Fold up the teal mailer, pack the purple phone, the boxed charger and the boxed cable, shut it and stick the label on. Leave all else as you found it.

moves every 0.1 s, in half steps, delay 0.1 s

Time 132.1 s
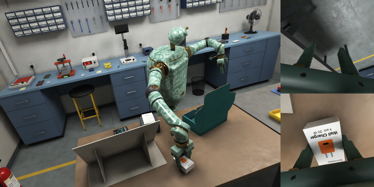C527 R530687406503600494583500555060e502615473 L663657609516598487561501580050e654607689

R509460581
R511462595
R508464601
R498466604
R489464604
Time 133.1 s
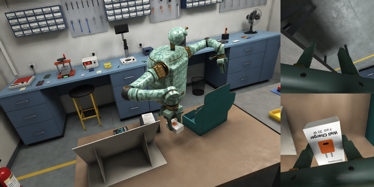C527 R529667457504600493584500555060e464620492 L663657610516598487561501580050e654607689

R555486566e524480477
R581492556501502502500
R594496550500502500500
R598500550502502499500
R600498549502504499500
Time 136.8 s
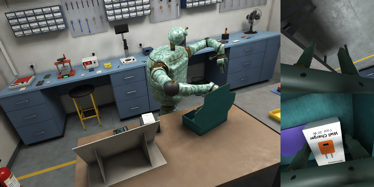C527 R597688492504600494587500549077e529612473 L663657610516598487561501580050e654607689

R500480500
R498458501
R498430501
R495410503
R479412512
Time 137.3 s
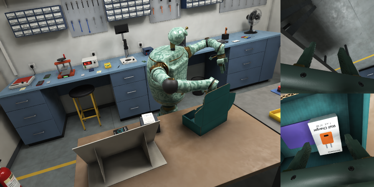C527 R597677492504600494587500549077e528607473 L663657609516598487561501580050e654607689

R462424523
R459446525
R466468521
R481488512
hold
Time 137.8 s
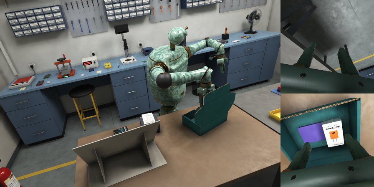C527 R588662497504600494587500549077e520598474 L663657610516598487561501580050e654607689

R498500501
hold
B500500499
B499497491
B496493477
B494489461
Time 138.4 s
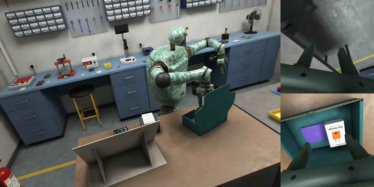C527 R586662496503600494588500548077e518598474 L663658607516598486562501578050e655607688

B492485447
B490481438
B489480432
B489480431
B489481435
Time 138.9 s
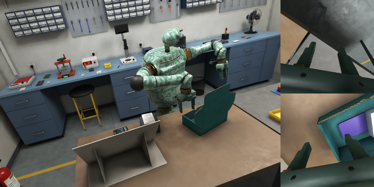C527 R550662484502600493596500527077e482598477 L649657576513598484578501563050e659607660

B491483443
B493486453
B495490467
B497495484
hold
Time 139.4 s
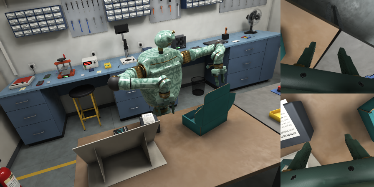C527 R519662481501600493600500510077e448598487 L634657554510598482588500548050e658607631

hold
hold
hold
hold
hold
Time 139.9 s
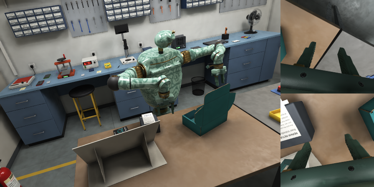C527 R519662481501600493600500510077e447598488 L634657554510598481588501548050e658607631

R479500502500484500500
R452500502501464502500
R417500503503440501500
R393502504503420501503
R380502506504412503500
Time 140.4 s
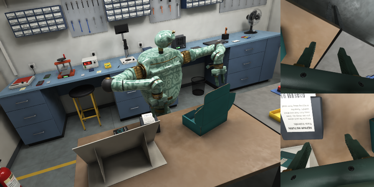C527 R507662482503600495590500543077e437602492 L634658554509598481588501548050e658607631

R376502506503410505500
R376502506503408505500
R376502506503408505500
R375502504501408506500
R375504504500408504504
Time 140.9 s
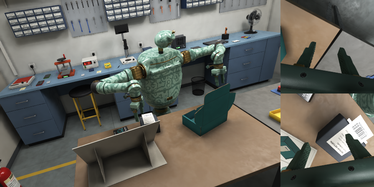C527 R473663483503600499527500596080e410613515 L634657554509598481588501548050e658607631

R382512505500418504500e461540588 Le500498500
R390522503498430505500e476542577
R411544501500456504500e483542564
R431562501499480503500e493536548
R453558501e495526536
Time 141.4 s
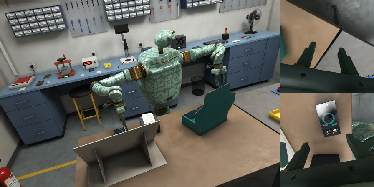C527 R445670483501600500467500595084e400624538 L634657554510598481588501548050e658606631

R471540501e499516521
R485520501e502512508
hold
hold
hold
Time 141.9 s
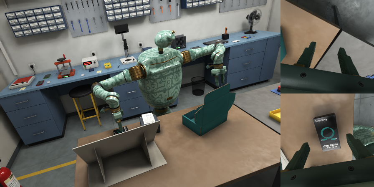C527 R440677483500600500466501594084e400629543 L634657554510598481588501548050e658606631

R501510502
R503524501
R503540501
R503550501
R503544501e504510498
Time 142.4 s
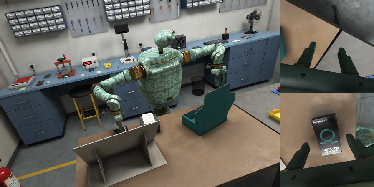C527 R440684484500600500466500594084e400629544 L634657554510598481588501548050e658606631

R503530501500500500500e504512498
R500520500e501508502
R500514500e502506499
R500506500
hold
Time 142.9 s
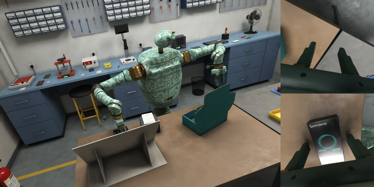C527 R441691484500600500466500594084e400631543 L634658554510598482588501548050e658606631

hold
R500500500500500500496
hold
R500498500500500500496
hold
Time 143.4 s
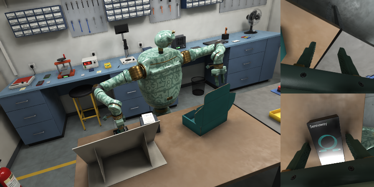C527 R441691483500600500466500594075e400632543 L634657554510598481588501548050e658606631

R499500503500500500496
hold
R500500500500500500496
hold
R500498500500500500496
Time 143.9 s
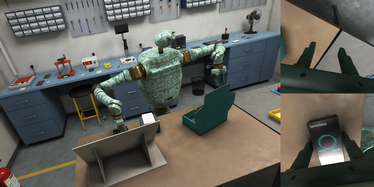C527 R441691484500600500466500594068e400632543 L634657554510598481588501548050e658606631

hold
R500500500500500500496
hold
R500500500500500500496
hold
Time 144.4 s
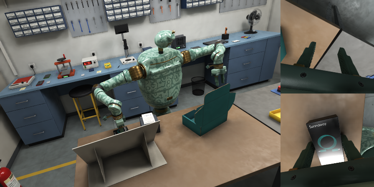C527 R441691483500600500466500594055e400631543 L634657554510598481588501548050e658606631

R501498502500500500496
hold
R498498501500500500496
R498500501
hold
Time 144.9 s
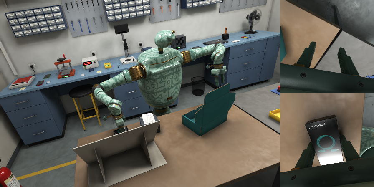C527 R441691484500600500466500594054e400631543 L634657554510598481588501548050e658606631

R500500500500500500506
hold
R500496500
R500486500
R503470501
R513446500
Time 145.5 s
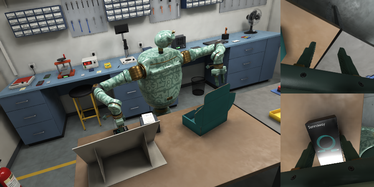C527 R441689483500600500466500594054e400631543 L634657554510598482588501548050e658606631

R530426501500502500500e502480477
R558418500500510500500
R581420498500518500500
R601434497502530499500
R614450499502540499500
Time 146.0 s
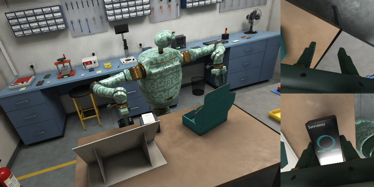C527 R455670483500600499476501597054e401623534 L634657554510598481588500548050e658606631

R623472500502544499500
R630488500501546497500
R632496501499548498500e582452395
R634498500499548498500e596448401 Le502506499
R634498500499548498500
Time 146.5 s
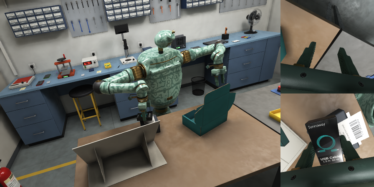C527 R492665483499600500523500597054e423607501 L634657554510598481588500548050e658606631

R631500500499548498500
R632500501498546496500
R632498501498546496500
R632498501499548498500
R632498501501548497500
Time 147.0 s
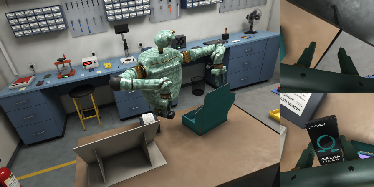C527 R524665484499600500558501581054e450598487 L634657554510598482588500548050e658607631

R633498499498546496500
R633498499498544496500
R631500500499536498500
R623502497499526498500
R604508489498514496500
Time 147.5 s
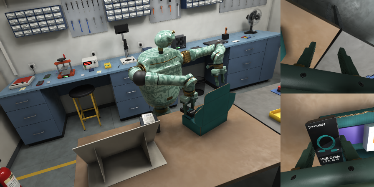C527 R560665484499600501584501554054e487594484 L634658554510598482588500548050e658607631

R580514481
R545516478
R519514479
R505508487
hold
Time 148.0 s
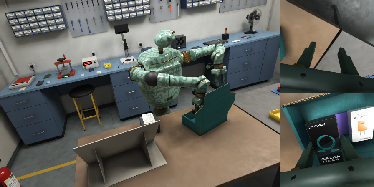C527 R575669480500600501587500550054e504599488 L634658554510598481588501548050e658607631

hold
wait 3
R499498498
hold
hold
hold
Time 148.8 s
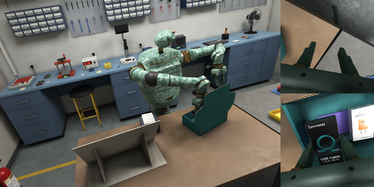C527 R575669479500600500587500550054e504599488 L634658554510598481588501548050e658607631

R498516501
R497536499
R497558499
R497568499
R498558501
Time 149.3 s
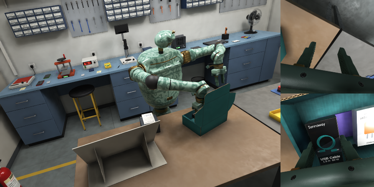C527 R574678479500600500587500550054e505604487 L634658554510598481588501548050e658607631

R498540501
R498524501
R500516500
R500510500
R500508500500500500517
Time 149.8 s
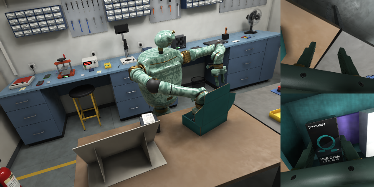C527 R574687479500600500587500550054e505610487 L634657554510598481588501548050e658607631

hold
hold
hold
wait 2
R498486501e503484501 L486482494
R498472501 L469464482497504499497
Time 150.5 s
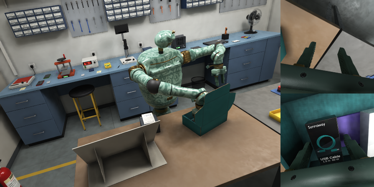C527 R574688479500600500587500550071e506611487 L634658554510598481588501548050e658607631

R499454503 L446438469493520499500
R499438503 L429418457486538498500
R498430501 L421410452479554497500
R496432502500500500491 L419410449475566499500
R489446501499500498500 L431418438475570499500
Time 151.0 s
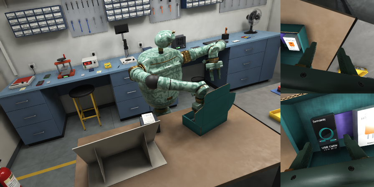C527 R574675479500600500587500550071e504602487 L619640545505595470597502524047e658599620

R478462500497500495483 L450430426473572500496
R466478499495500489500 L481452407474572506500
R460490500494500487483 L508470391476570514497
R456496502493500486500 L522480382477570516500
R456496502493498486482 L525482380478570518500
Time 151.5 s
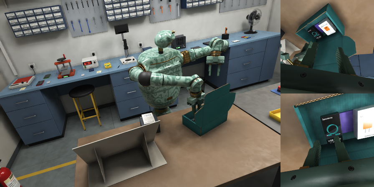C527 R568666479507600496586495550028e493596485 L609624523475586455591504458041e657600607

R456494502494498487500 L525484387479564517500
R458496501494500487491 L525484392481558516500
R463506503495500489500 L523490397484544512500
R470518502496498491500 L519496403489526505500
R481526503 L509504428495510503500
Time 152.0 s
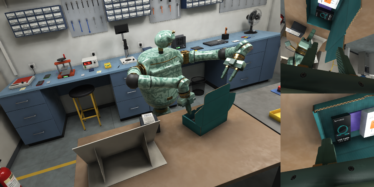C527 R557666480520597490585488551000e475596483 L615619493440572466553504415041e649607579

R494526501499500498500 L498512461498502501500
R499518503 L499512485
hold
hold
hold
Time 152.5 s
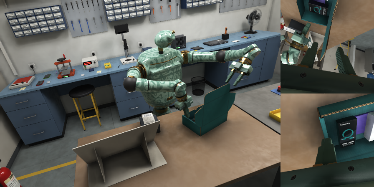C527 R554671480522597489584486552000e472600482 L616620482437571467548503413041e641606568

hold
hold
L501498502
hold
L499498503
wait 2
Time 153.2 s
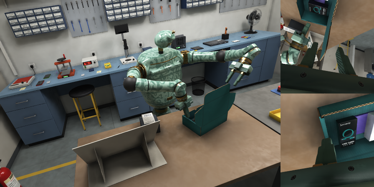C527 R554671480522597489584486552000e472600482 L616620482437571467549503413041e641606568

R501508502 L480512492500500500493
R501518502 L463524485500500500483
R500520500 L462528483
R498516501 L473526486500500500495
L483518493
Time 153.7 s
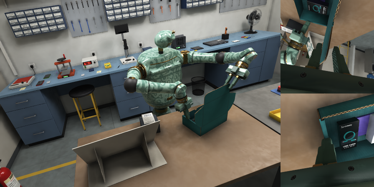C527 R554674480522597489584486552000e472602482 L610625479437571467549503413019e640609566

R499508503 L492510497500500500480
hold
hold
R498508501
L498500501496500497500
L496502506472500485500
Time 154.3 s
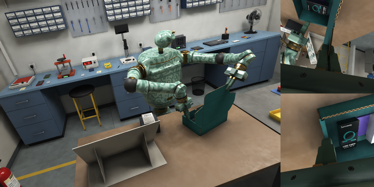C527 R555674480523597489584486552000e472602482 L608627479437571467549503413002e640611566

L493504512447500470500
L490508516434500461500e552560577
L492512515430502459500
L493516512429502460500
L492520511431502460500
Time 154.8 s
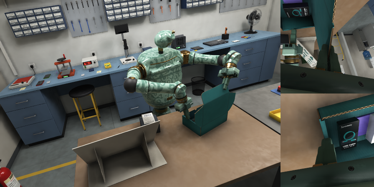C527 R554674480523597489584486552000e472602482 L606628482458559431541445427002e652625586

L494524510431502460500
L495526507433502460500
L494528505434502461500
L495528503436502460500
L495530498436502460500
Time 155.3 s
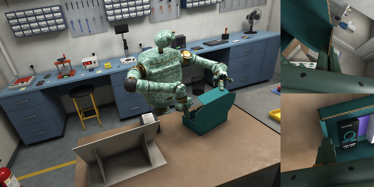C527 R554674480523597489584486552000e472602482 L605632485472514405512402482002e649650601

L496530496438502461500
L496530493438502460500
L499528489438500460500
L502526486438500460500e443552475
L502526486438498461500e451532460
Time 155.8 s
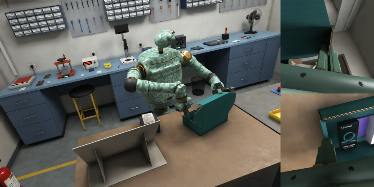C527 R554674480523597489584486552000e472602482 L605637485467463413477414545002e633671602

L501520488461498475500e471516468
L499512494492496493500
L497500499534496514500
L497490504568496533500
L495484507584498543500
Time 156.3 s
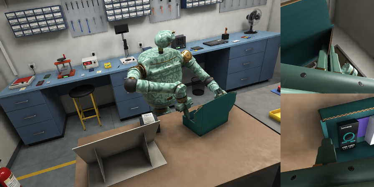C527 R554674480523597489584486552000e472602482 L606639484464453419470424557002e632672600

L498480505586498547500
L501480502583498546500e571392481
L504482500575498539532e556392468
L504490500554500529500e534418474
L504496500530500516536
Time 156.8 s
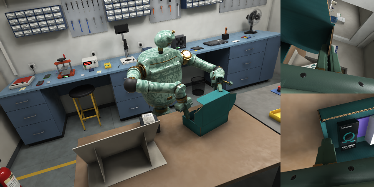C527 R554674480523597489584486552000e472602482 L604633485472512405509401485004e650648600

R500498500 L510486520512500507500
R500484500 L515484544
R500482500 L512486539
R499490503 L504492518
R498498501
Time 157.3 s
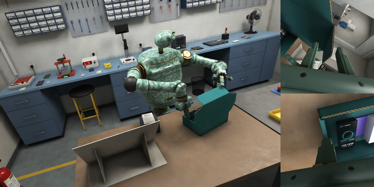C527 R555672480522597489584486552000e472600482 L607631492471524407516406471040e654639605

hold
L500500500
hold
hold
R501500502
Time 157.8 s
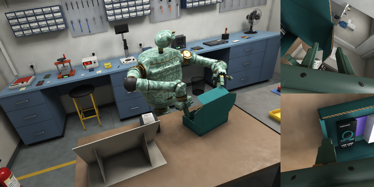C527 R554671480522597489584486552000e472600482 L607630492471523407516406471040e654639605

hold
hold
R498500501
hold
R497492499 L503498505
R495472498500498500500 L510494520
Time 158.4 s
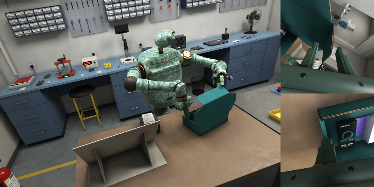C527 R554672480522597489584486552000e472600482 L607630492471523407516406471040e654639605

R484448495497486499510 L522490536510498502500
R469422486492460497509 L541492547529494504500
R453408477488438495511 L553496548547490506500
R445404474486422494500 L557500539563488509500
R451410469484414495510 L554506523572488514500
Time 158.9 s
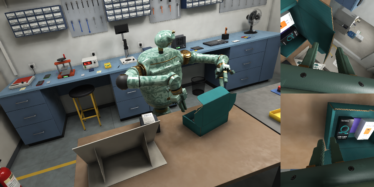C527 R545651475530595492555489583016e456596485 L618630503475551417523420444040e658625612

R472424456485410492500 L543512497572488520500
R499444440488410490509 L533516472572488524500
R531466422491410487500 L528518457573488526500
R551484414493414486506 L523518453566488525500
R555496417493426486500 L520518454555488522500
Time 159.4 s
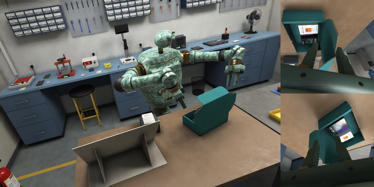C527 R546637460539591510482497598040e457600484 L627634497467584457541472413040e655614591

R549504436495446489500 L513518462541492515500
R534512465496472493500 L502518477521496507500
R519514488 L495516489
R508506498497500499500e509496500
R503500501498500501500 L498502501
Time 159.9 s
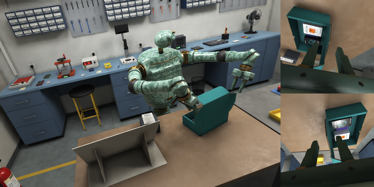C527 R555639448540589522450501587040e478605481 L629638489460589478546499411040e644608572

hold
hold
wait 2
L498498501
hold
L498498501
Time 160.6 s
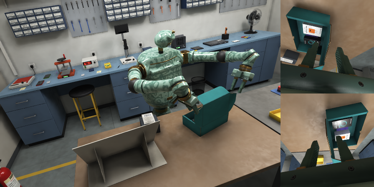C527 R555639448540589521450502587040e479604482 L629638489460589477546498411040e644608572

hold
hold
R506516508500502500490 L503516501500500500490
R514534515499506498480 L503534501499500498480
R518538513 L496538497
R513530509500502500480 L491530495500500500480
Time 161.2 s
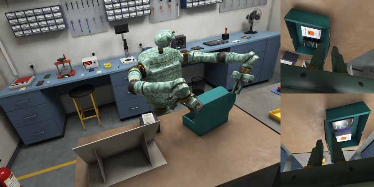C527 R557644450541589520453502588020e477606481 L629643489461589477546498411020e645610572

R507516505 L491516495
hold
R505510502
R505510502500504500500 L495510498500496500500
R502510513500528500500 L487510506500470500500
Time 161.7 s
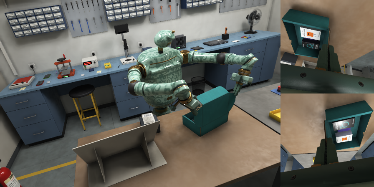C527 R558646451541589520453502588002e478608481 L629645489461589476547497412001e644612572

R496510524500554500500 L481510516501444502500
R498510532502566499500 L476510519501432502500
R502510530502570499500 L474510515501430502500e525486546
R506510530504570498500e472468507 L471510510501430502500
R509510531504568498500e490462507 L470508508499430503500
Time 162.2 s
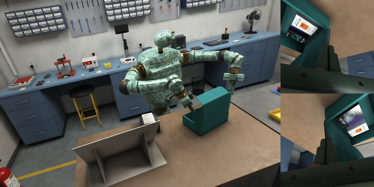C527 R557646458546588492513503599002e463603483 L623645494481588457589497454002e653610586

R512510530502568499500e509466505 L469508504499430503500
R514510529503568501500e526464503 L469506500499430503500
R520508526504568500500e542458504 L470506497501430502500e492482484
R522508522504568498500e557454507 L471504492501432502500e473462460
R523508520504568498500 L472504489499430503500e462446450
